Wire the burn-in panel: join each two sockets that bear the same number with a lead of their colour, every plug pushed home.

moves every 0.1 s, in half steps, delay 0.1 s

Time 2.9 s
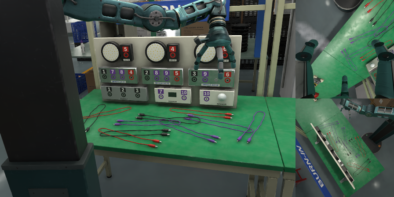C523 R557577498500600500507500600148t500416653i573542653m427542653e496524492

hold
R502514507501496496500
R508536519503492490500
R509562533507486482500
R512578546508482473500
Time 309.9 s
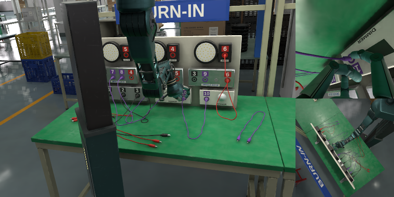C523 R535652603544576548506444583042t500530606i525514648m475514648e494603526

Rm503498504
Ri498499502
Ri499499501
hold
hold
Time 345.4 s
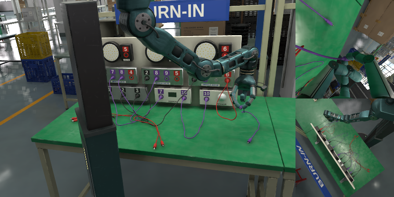C523 R591628518468571437468429437020t500530606i511507649m490506648e544581516

R500462500e500462500
R500462500e500462500
R500462500e498462499
R500462500e497462500
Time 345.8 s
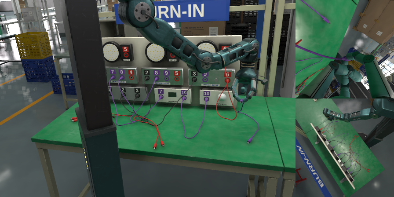C523 R591619518468571437468429437020t500530606i511507649m490506648e544571516

R500464500e497462500
R500462500e500462500
R498464499e500462500
R500470500e497460500
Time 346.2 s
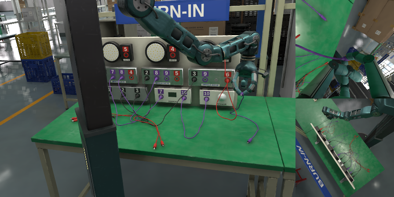C523 R591612518468571437468429437020t500530606i511507649m490506648e544565516

R500482500e497470500
R500492500e500486500
hold
hold
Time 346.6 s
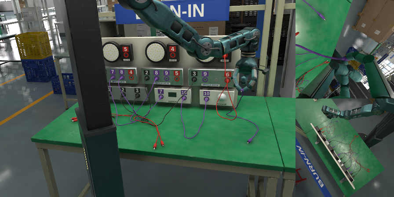C523 R590608518468571437468429437020t500530606i511507649m490506648e544559516

hold
hold
R515496484500484500500
R535496466503468500500
R551496449504452501500
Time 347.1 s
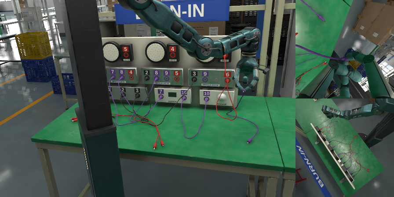C523 R594608515475571434475430433020t500530606i511507649m490506648e544559515

R562494439504444501500
R567494433504440501500
R566496430506438502500
R566496430506436502500
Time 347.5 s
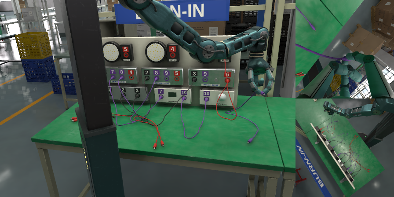C523 R609607501503574433507433427020t500530606i511507649m490506648e545560508

R564494433503436503500
R555494441502438501500
R539494452503438500500
R511496473502438494500
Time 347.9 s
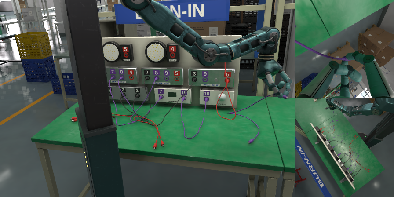C523 R621606489531576443540435436020t500530606i511507649m490506648e546562499

R483498496502438488500
R448500523503440484500
R423500541503444480500
R411500554506444477500
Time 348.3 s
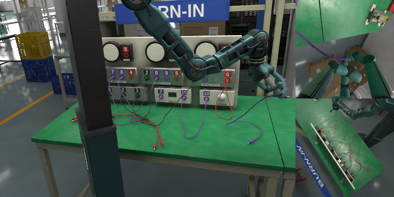C523 R613606492560572465556430455020t500530606i511507649m490506648e527577495

R408500557510444478500
R409498556512444479500
R412498552513444480500
R413500554517444483500
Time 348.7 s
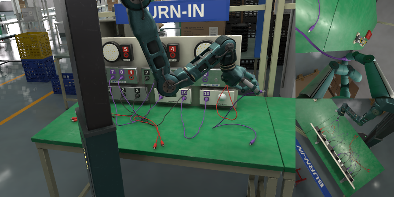C523 R594606505579562500560424474020t500530606i511507649m490506648e501588491

R413502554518444484500
R415500555518442487500
R418500555520442488500
R419502553520442491500
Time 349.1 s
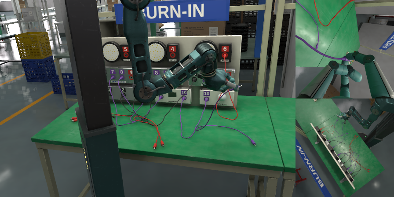C523 R575605518576551541560421488020t500530606i511507649m490506648e482589488

R422502553521442493500
R423502554522442495500
R425502555522442498500
R433506564516440500500
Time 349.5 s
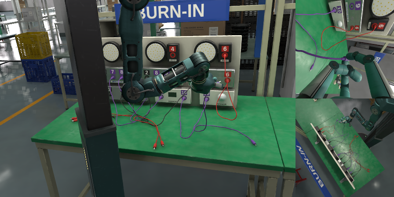C523 R558605531553538576559419500020t500530606i511507649m490506648e475589489

R444510576506442499500
R473516588488452496500
R499524597473462492500
R524528598463470486500
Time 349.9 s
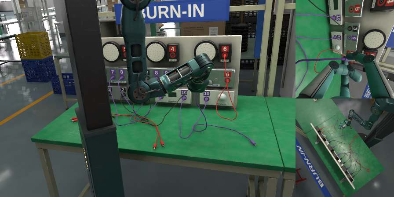C523 R550609549524543587552419526020t500530606i511507649m490506648e484589488

R536530598458476479500
R541528597458480476500
R539526595460480476500
R536520590469482478500
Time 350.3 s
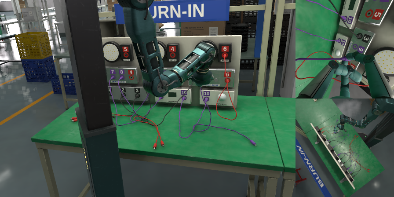C523 R558616569519564574532424557020t500530606i511507649m490506648e501587501

R532516582477486481500
R524510566486492489500
R518504551494496495500
R512500533
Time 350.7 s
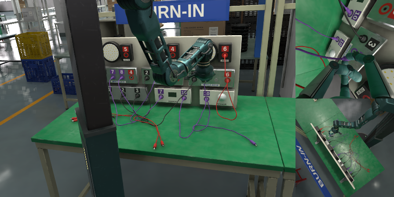C523 R563619583520571568521429567020t500530606i511507649m490506648e508583511

R507498521
hold
hold
hold
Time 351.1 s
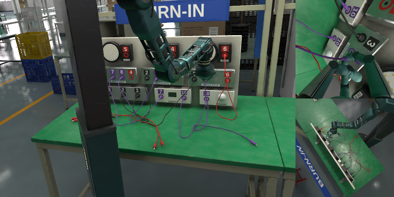C523 R564618587520571568521429568020t500530606i511507649m490506648e511581515

hold
hold
R501508506493498502500
R498516512488496503500
R497516516485496503500
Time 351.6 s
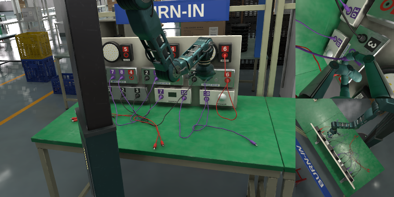C523 R564620588518574565520432571020t500530606i511507649m490506648e512579517

R496516515486498504500
R498510509489498504500
R499506504493498502500
R499502504
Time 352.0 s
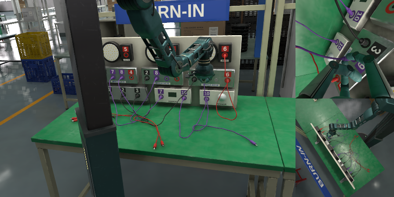C523 R564623590515579559521439576020t500530606i511507649m490506648e514577521

R501500506
R502500507
R502500507
R502500507
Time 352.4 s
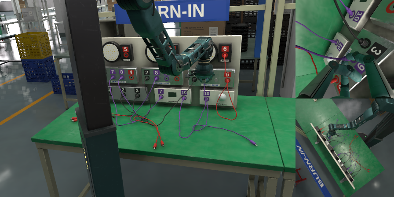C523 R564623591515579559521439577020t500530606i511507649m490506648e515576522

R504500508
R504500508
R502500507
R501498506
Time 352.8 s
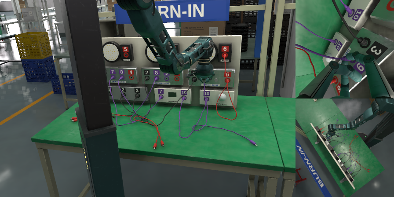C523 R565623592515579559521439577020t500530606i511507649m490506648e515575523

R501498506
hold
hold
hold
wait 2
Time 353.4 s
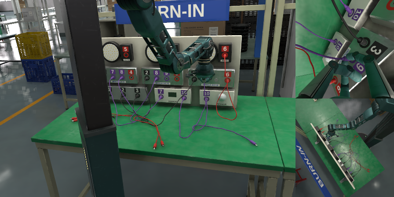C523 R565623593515579559521439577020t500530606i511507649m490506648e516575524

hold
R501498506499504502500
R499498504497506500500
R499500507
